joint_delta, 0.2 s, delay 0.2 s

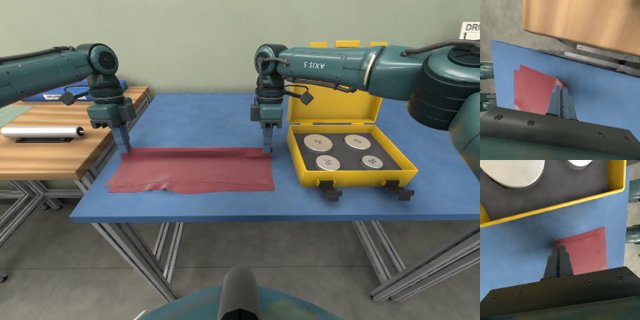R joints 103 11 -109 59 -61 92 -45, 528 -71 855, -23 0 -97, -97 0 23, 2. L joints 101 41 -103 67 106 -100 116, 526 305 856, -23 -1 -97, 97 -1 -23, 2. Torso joints 249. Base. Head 0 42. Camera 113 0 1184, 74 0 -67, 0 -100 0

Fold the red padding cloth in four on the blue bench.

R466462496404498520449499 L474459496422495496463499 E500500
